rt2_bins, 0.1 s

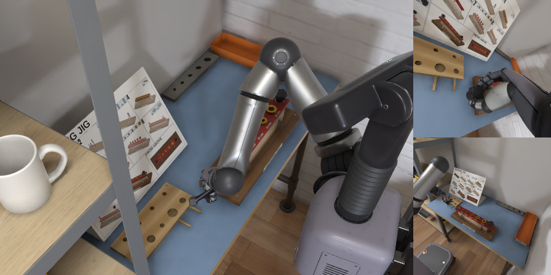R 385 -123 114, 0 1 -100, 63 -77 -1, 30, tips 13 18 104, 20 60 105, 6 60 105, -8 36 47. Base. Camera 124 531 1113, 26 -62 -74, -92 -39 0

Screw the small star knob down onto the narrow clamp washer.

0 128 118 131 128 127 114 207 128 128 128 128 128 128 128 128 128 128 128 128 128 128 128
